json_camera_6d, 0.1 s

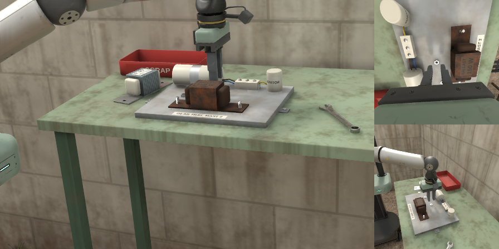R 69 -120 1486, 8 93 37, -38 37 -85, 20. Camera 1388, -8 -93 -37
{"arm": {"position": [0.069, -0.120, 1.486], "rotation": [0.919, 0.072, -0.387, -0.385, 0.368, -0.847], "gripper": 0.020}}

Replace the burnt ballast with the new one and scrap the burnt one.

{"arm": {"position": [0.062, -0.145, 1.463], "rotation": [0.919, 0.074, -0.386, -0.385, 0.366, -0.847], "gripper": 0.028}}
